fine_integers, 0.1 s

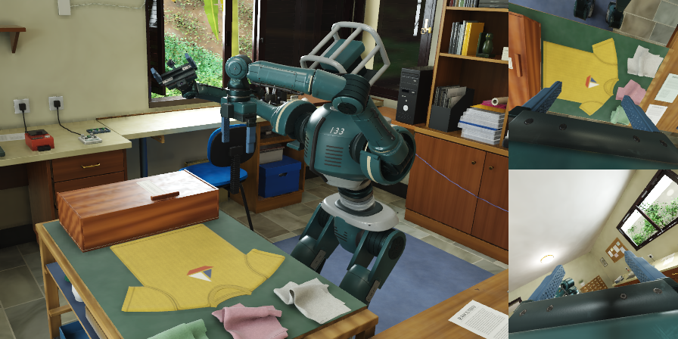R 469 -377 546, 63 58 51, 77 -48 -42, 110. L 473 28 380, 0 0 -100, 0 100 0, 110. Base. Camera 1235 1148 764, -56 -76 -32, -81 58 3
46944,-37657,54587,-11794,-1355,-17005,11000,47289,2782,38007,-4,31408,1,11000,0,0,0

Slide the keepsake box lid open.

52147,-36946,50490,-10834,3994,-12379,11000,47310,2800,38015,-5,31412,-3,11000,17,1,0
